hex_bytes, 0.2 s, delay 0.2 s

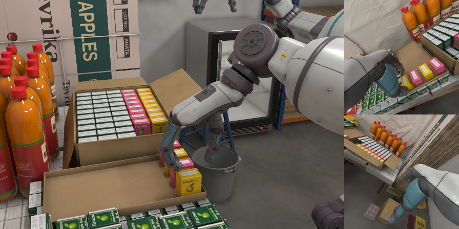R 170 195 1429, 0 100 0, -96 0 -26, 119, tips 21 -14 152, 30 130 154, 6 130 155. L 43 385 643, -3 100 0, 95 3 30, 52, tips 21 -22 154, 34 -94 155, 9 -94 155. Base. Camera 622, 0 41 91, 100 0 0

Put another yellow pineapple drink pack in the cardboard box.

8008008008008008000008008008008008008008008008008037CD874800800800910800800800800800800800800800800800800
